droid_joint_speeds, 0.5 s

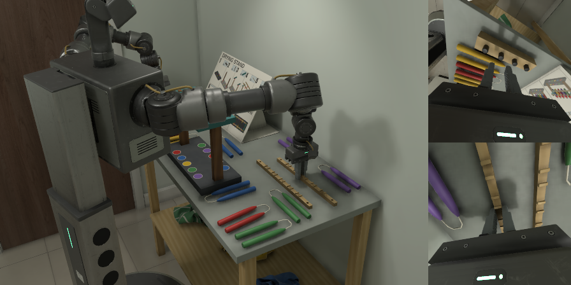R joints 96 37 -126 86 -58 7 66, 558 -360 15, 0 0 -100, -96 29 0, 13. L joints 105 54 -125 92 -56 22 37, 521 395 89, -1 -30 -95, 100 -4 0, 23. Torso joints 718. Base. Camera -570 -1146 904, 59 65 -48, 72 -69 -4

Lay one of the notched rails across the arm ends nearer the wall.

[0.12, 0.04, 0.04, 0.09, -0.11, 0.04, 0.03, 1.00, 0.00, 0.00, 0.00, 0.00, 0.00, 0.00, 0.00, 0.79, 0.000, 0.000, 0.000, 0.000]
